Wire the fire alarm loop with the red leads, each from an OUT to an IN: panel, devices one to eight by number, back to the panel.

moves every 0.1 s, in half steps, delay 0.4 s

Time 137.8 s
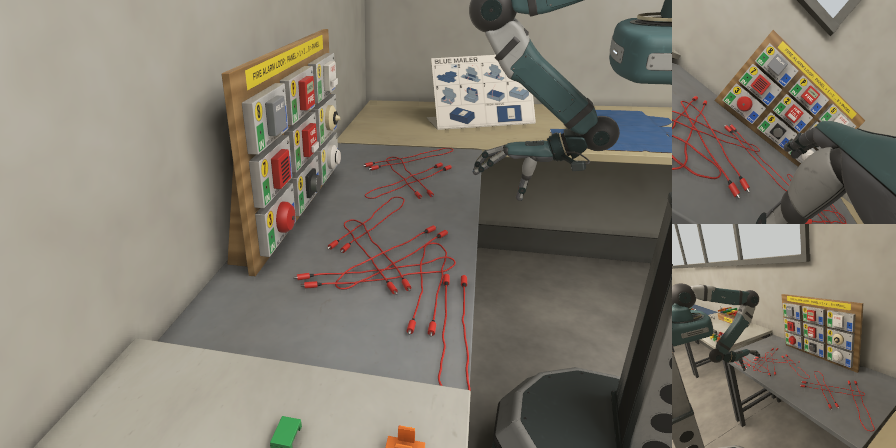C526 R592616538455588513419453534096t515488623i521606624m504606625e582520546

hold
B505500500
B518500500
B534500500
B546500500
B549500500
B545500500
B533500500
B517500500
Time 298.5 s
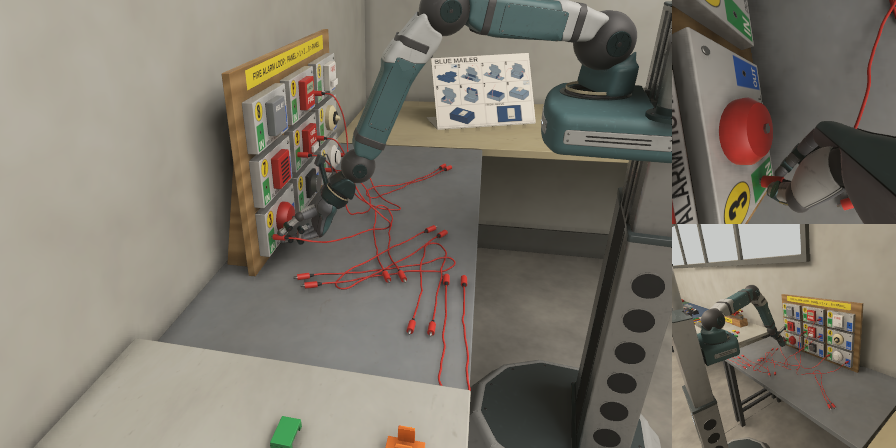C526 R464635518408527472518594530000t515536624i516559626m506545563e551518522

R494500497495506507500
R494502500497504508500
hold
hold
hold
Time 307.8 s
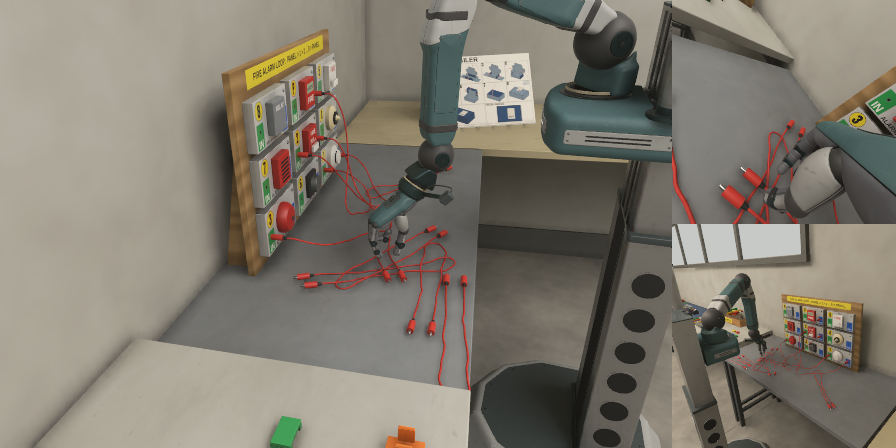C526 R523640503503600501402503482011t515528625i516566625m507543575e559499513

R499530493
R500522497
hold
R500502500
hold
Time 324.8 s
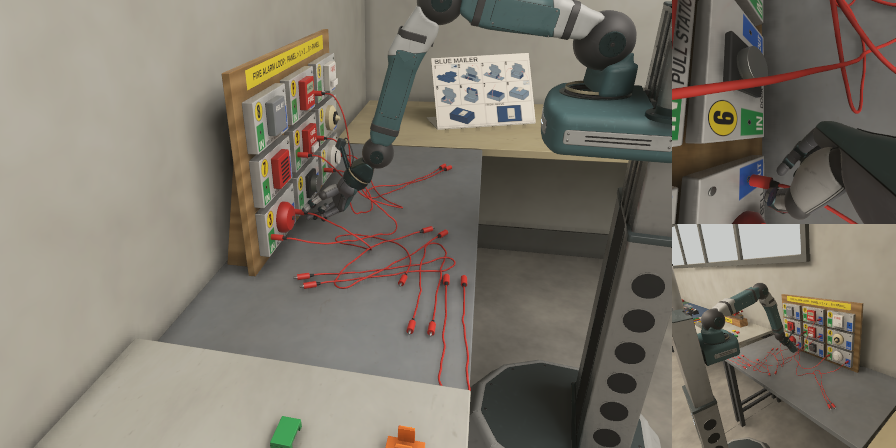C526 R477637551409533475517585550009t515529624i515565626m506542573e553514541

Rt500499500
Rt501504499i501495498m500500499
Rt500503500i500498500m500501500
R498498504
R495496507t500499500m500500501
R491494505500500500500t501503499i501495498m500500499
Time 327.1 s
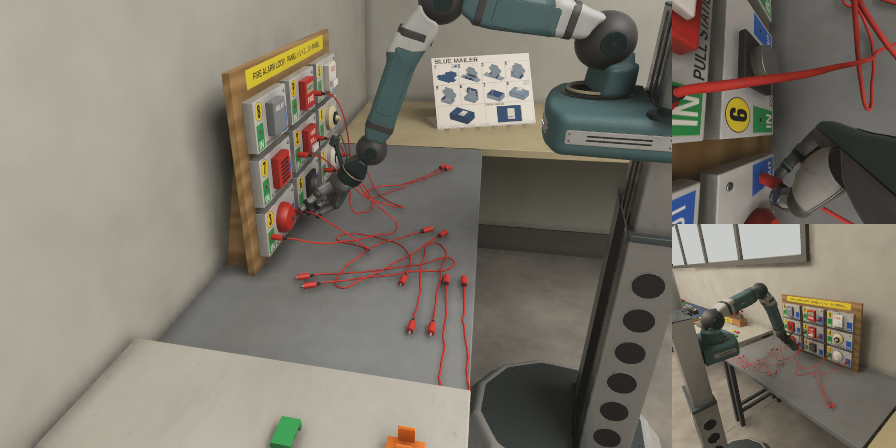C526 R473635552409533475517585550002t514533624i516557625m507544568e553514541

R495498491t498503499
hold
R496498498i500495498
hold
R499500501t503502500i500498500
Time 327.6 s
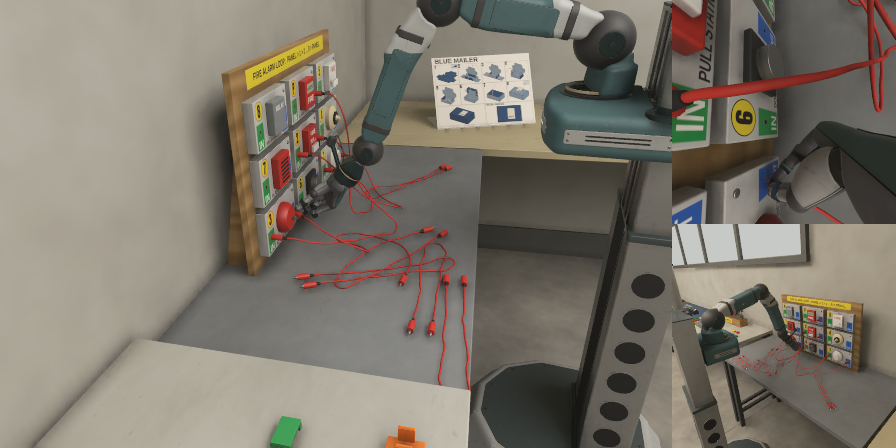C526 R472635553409533476518585550000t514537623i517554624m507544568e553515541

Ri500498500
Rt502497502i499505502m500499503
R500500500t501501500i500501500m500499505
Rt501499501i500504501m500500505
hold
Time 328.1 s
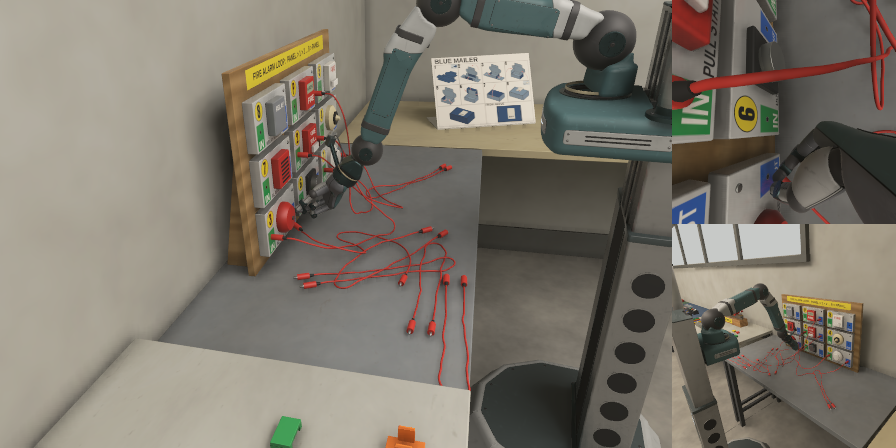C526 R471635552409533475517585550000t513539623i517551624m507544568e553515541

R504500499i499502501
R510502499
R514502498
R517502498
R519502497
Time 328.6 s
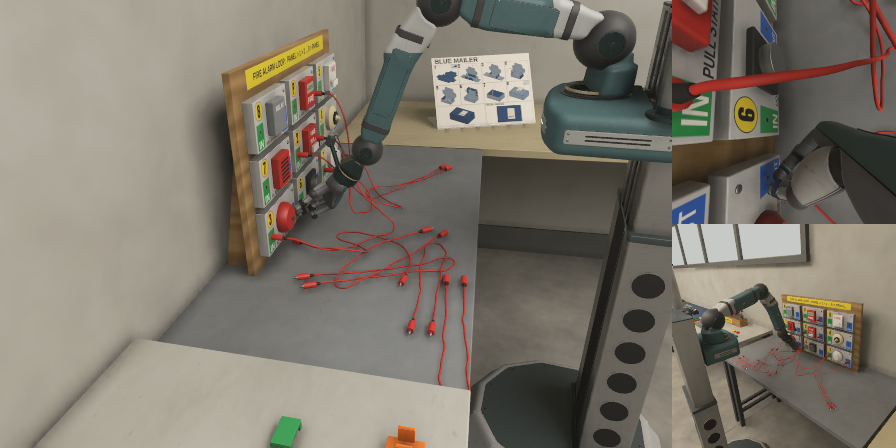C526 R471635552409533475517585550000t515538624i517555625m507544574e553515541

R517502495
R514502498
hold
hold
hold
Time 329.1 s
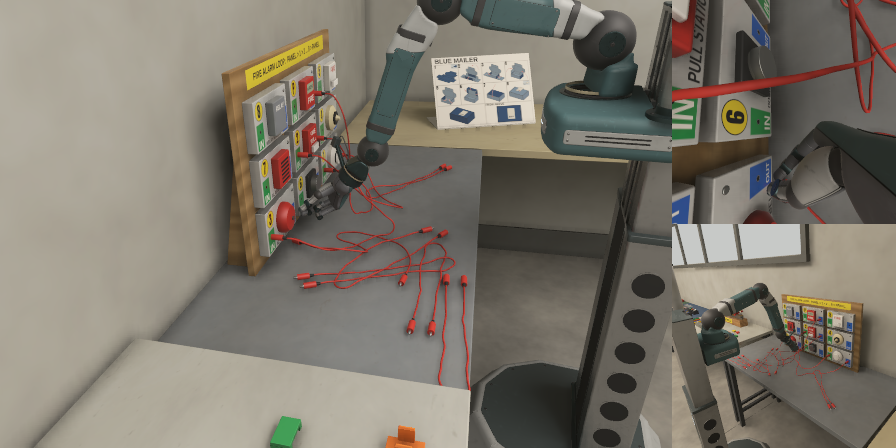C526 R475636552409533475517585550000t515537625i516556626m507544574e553514541

Rt500492500i499509500
hold
hold
hold
hold
hold
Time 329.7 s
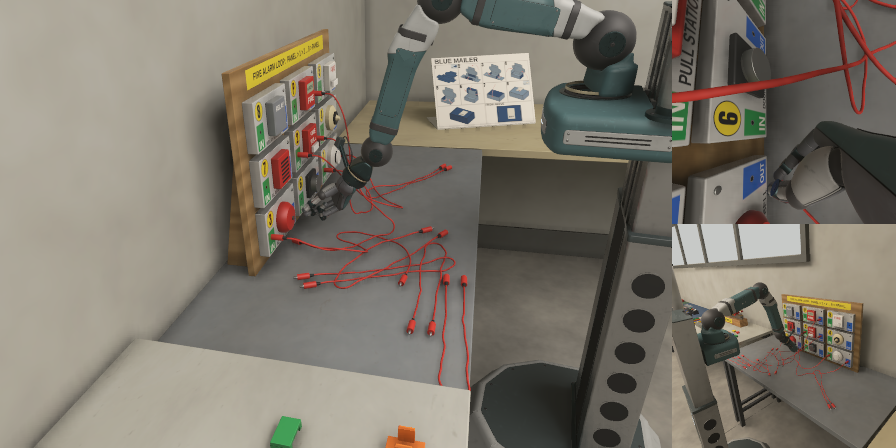C526 R477636551409533475517585550000t515536625i516557626m507544574e553514541

hold
hold
R503504497
R504506499
R504504499
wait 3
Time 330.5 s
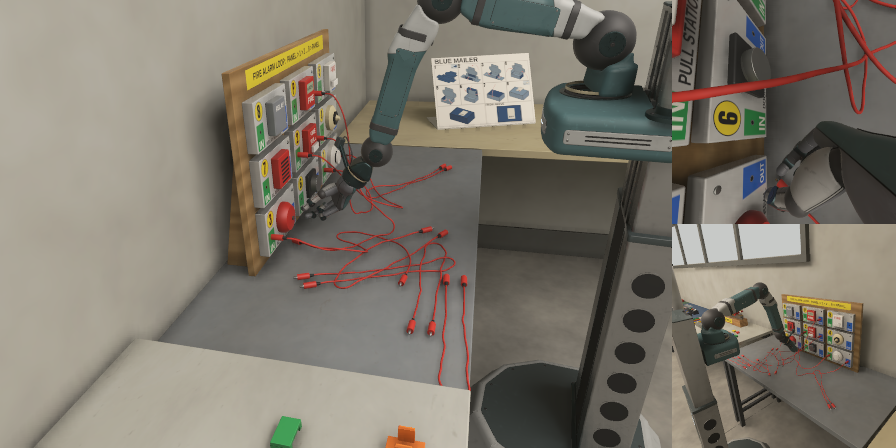C526 R477636551409533475517585550009t515530625i515564626m507544574e553514541

hold
R519496494518478499500
R537492488538456500500t500499500
R543488485545448499500
R542490481547448498500i500501500
R541490479548448499500t500499500
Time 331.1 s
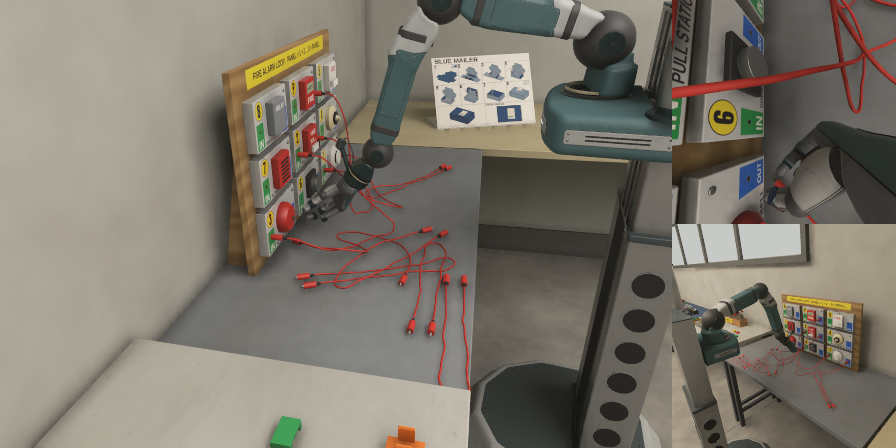C526 R478637551410534474516584552009t515530625i515564626m507544574e553514541

R541490479548448499500t500499500
R541490479548448499500
R542488478550448498500t500499500i500501500
R542490475551448499500
R541490473551448499500t500499500i500501500
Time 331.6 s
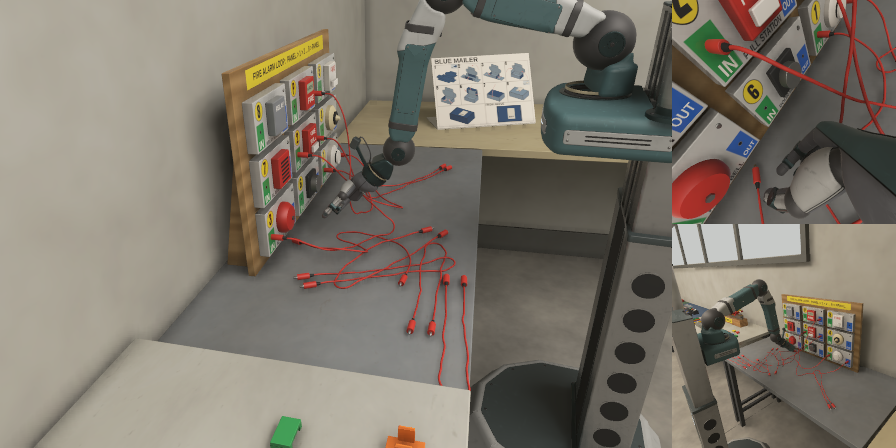C526 R490635545429552452483553583011t515529624i515565626m507544574e555509542

R541490473551448499500
R541490473552448498500t500499500i500501500
R535490473554448500500
R528492474554448500500
R518494475554448500500i500501500
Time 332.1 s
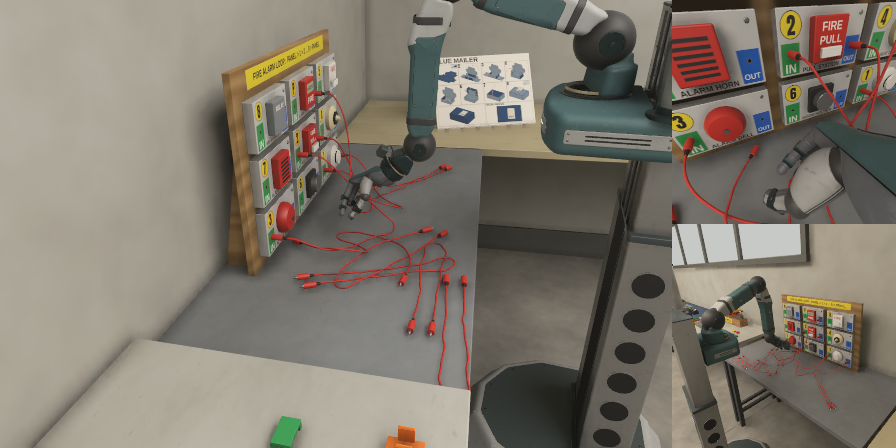C526 R503633540454576454441512580012t515527624i515566626m507544574e556504540

R508496479555448501500
R494500484557450503500
R482502486557450503500
R469504490558450501500
R458506495559452503500
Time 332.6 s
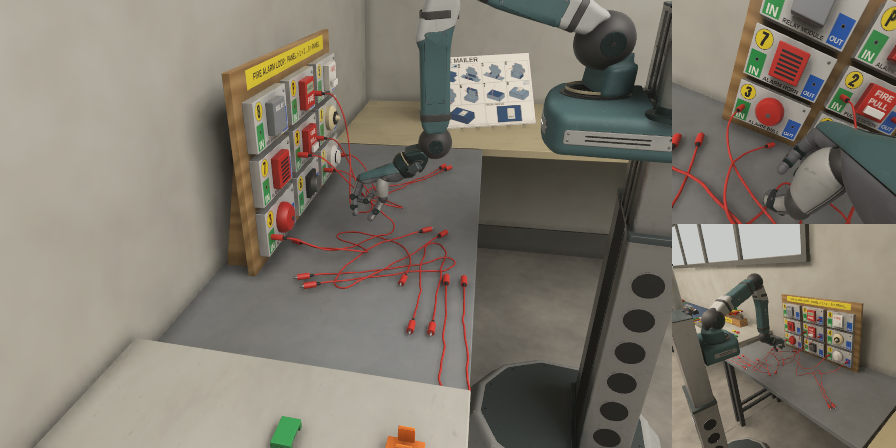C526 R511631535471594481411480540013t515527624i515567626m507544574e558500536

R448508499561454504500
R439512502561454504500
R433512504561456504500
R432514505561458504500
R435518506556462505500
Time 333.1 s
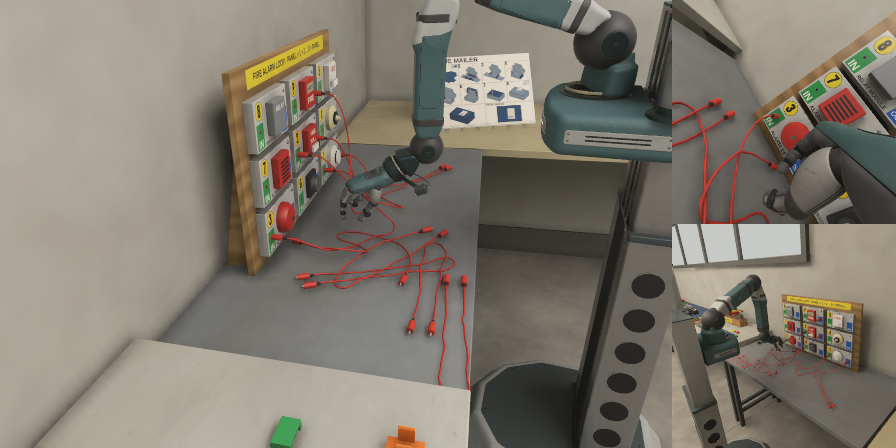C526 R503632534469593520406472481014t515527624i515567626m507544574e556502532

R440524506551466505500
R449538506539476505500
R460546504524484502500
R477532502511492501500
hold
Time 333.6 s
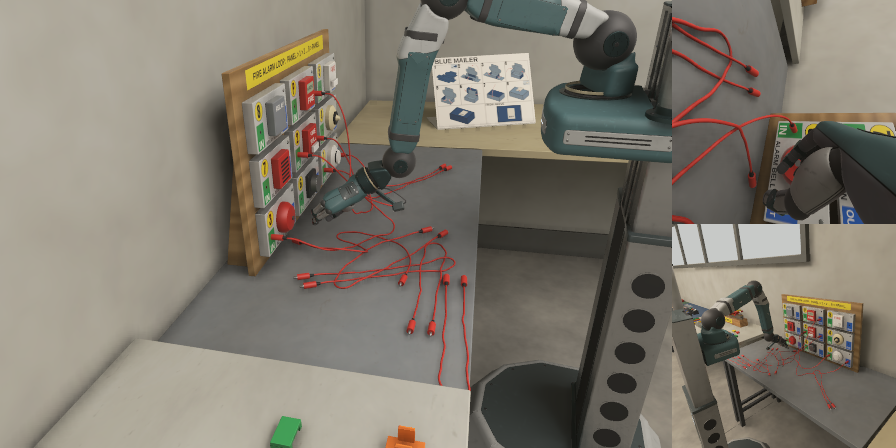C526 R485636537451571551423493436014t515527624i515567626m507544574e553511530

hold
hold
hold
R481514509500502500500
R465528518500504500500
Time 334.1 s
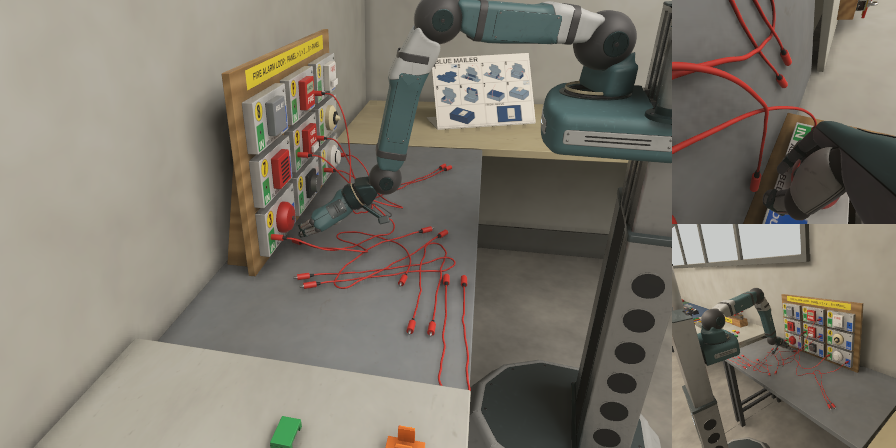C526 R477643538445561557430503429014t515527624i515567626m507544574e550522530

R468534518
R480532510
R490526504
R497520500
R500512500
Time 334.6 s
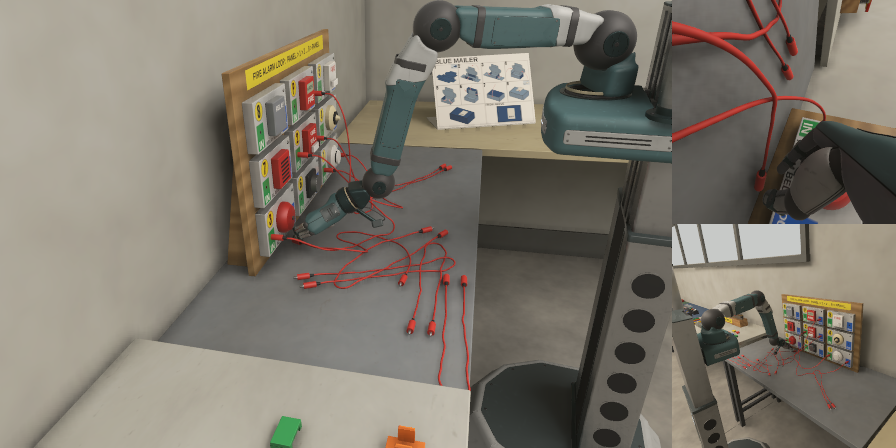C526 R472647540446561557429503430014t515527624i515567626m507544574e550526531

hold
hold
Rt500505500i500494500
hold
Rt500505500i500493500
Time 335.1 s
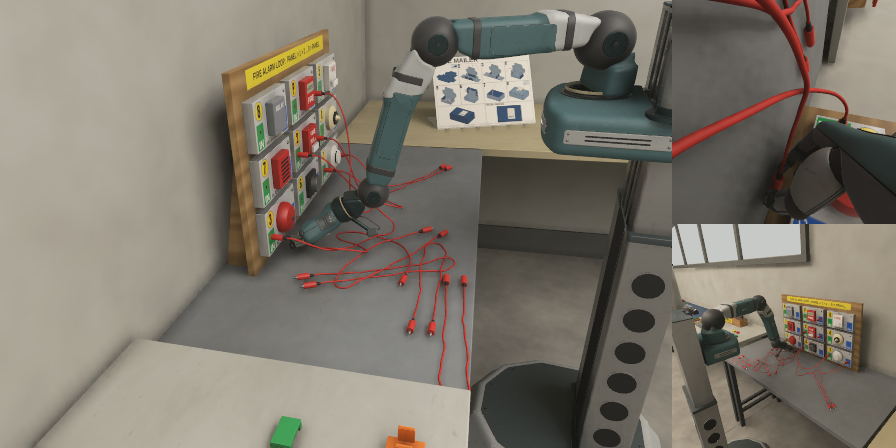C526 R470652541446561558429503430014t515527624i515567626m507544574e549534531

Rt500505500i501493500
Rt500504500i501493500
Rt500502500i500496500
Rt501506498i501493497m500500499
Rt501512496i502488495m500500497
Rt502517494i503484493
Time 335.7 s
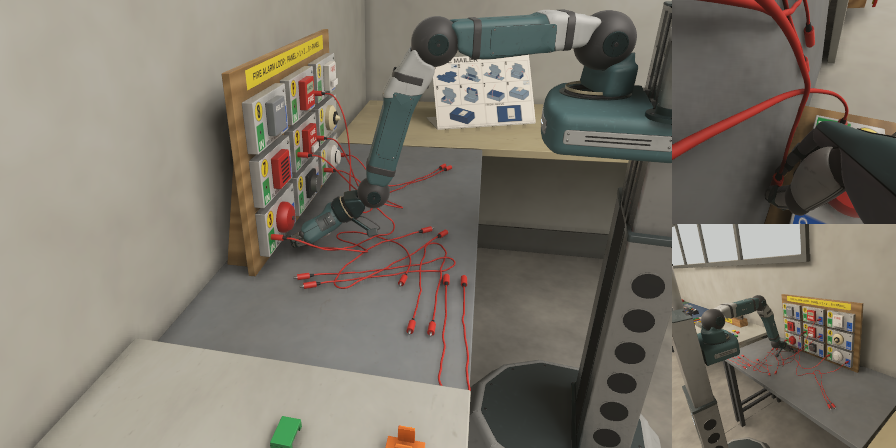C526 R471652541446561558429503430004t515532625i516560626m507544574e549534531

Rm500500497
Ri503484494m500500497
Rm500500497
Rm500500497
R500496500
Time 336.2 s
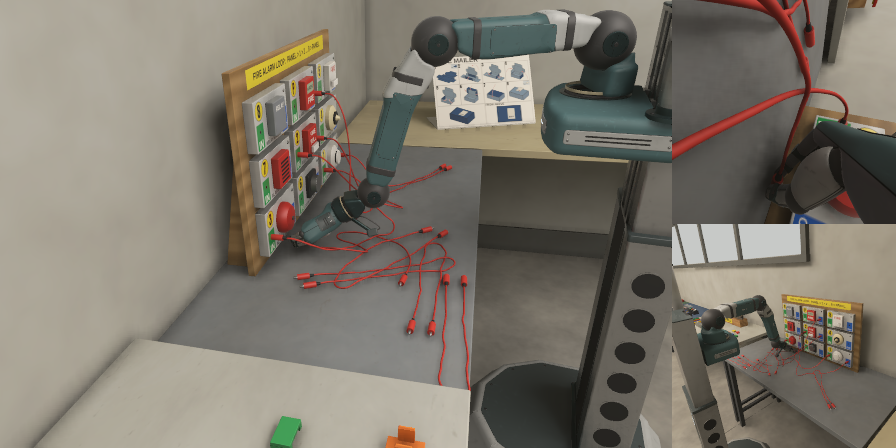C526 R470652541446561558429503430002t515534624i516557626m507544572e549534531

R504486499i502484494m500500497
R511476498
R530478491t501514495i501485494m500500497
R550486487500498500500
R562490484t502514496m500501498
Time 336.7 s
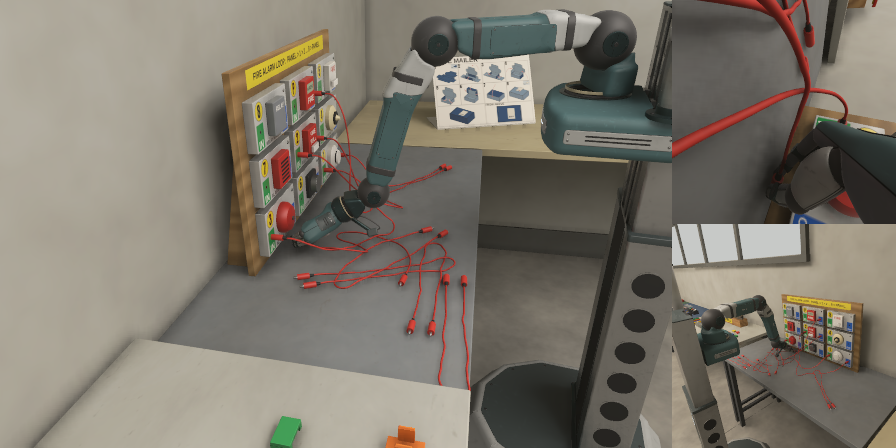C526 R470652541446561558429503430001t515534624i517557626m507544568e549533531

R566492483500498500500m500501498
R569492483500496500500i502486495
R569494483
R566494483500496500500
R566494483500496500500
